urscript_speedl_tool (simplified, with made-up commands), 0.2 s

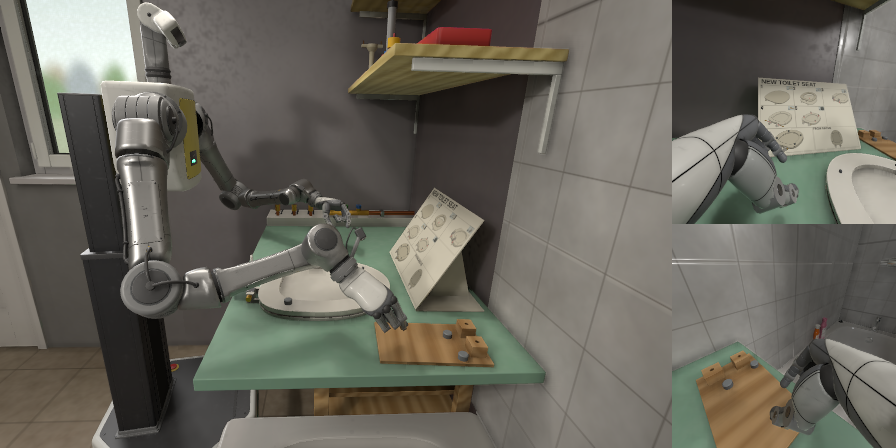R 139 419 649, 49 82 28, 48 1 -87, 17, tips 15 27 134, 17 74 136, 7 47 80, -10 44 72. L 24 380 1196, 27 71 -65, -96 27 -10, 21, tips 14 -26 134, 16 -77 135, 7 -47 80, -11 -43 71. Base. Camera 1281, 1 30 95, 100 -2 0

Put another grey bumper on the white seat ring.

right: speedl(in_tool([0.103, 0.187, 0.095, 0.08, 0.00, -0.13]), a=5)
right: rq_move(212)
right: set_thumb([0.000, 0.000, 0.000])
right: set_index([0.000, 0.000, 0.000])
right: set_middle([0.000, 0.000, 0.000])
right: set_ring([0.000, 0.000, 0.000])
left: speedl(in_tool([0.001, 0.000, 0.001, 0.00, 0.00, 0.00]), a=5)
left: rq_move(204)
left: set_thumb([0.000, 0.000, 0.000])
left: set_index([0.000, 0.000, 0.000])
left: set_middle([0.000, 0.000, 0.000])
left: set_ring([0.000, 0.000, 0.000])
set_base([0.000, 0.000, 0.00])
